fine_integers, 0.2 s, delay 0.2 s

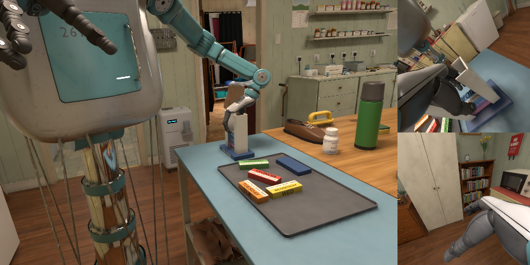R 412 -147 430, 64 29 -71, 42 -91 0, 96, tips 15 -12 123, 21 106 124, 4 106 125. L 86 531 105, -2 -2 -100, 41 91 -2, 45, tips 15 -17 124, 21 -77 125, 4 -77 125. Base. Camera 720 -245 416, -71 64 -30, 68 73 -7
41189,-14689,43046,-27046,-5919,-11031,9600,1502,-1200,12308,2122,10562,12426,404,10631,12533,8554,53094,10536,-6608,-30540,316,4490,1479,-1705,12426,2106,-7691,12539,353,-7698,12483,0,0,0

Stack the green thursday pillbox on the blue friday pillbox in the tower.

41200,-14693,43068,-27045,-5918,-11033,9600,1500,-1198,12309,2123,10560,12426,403,10630,12534,8572,53079,19313,-6222,-30616,426,4579,1479,-1604,12426,2102,-7635,12535,358,-7705,12478,-1,-5,0
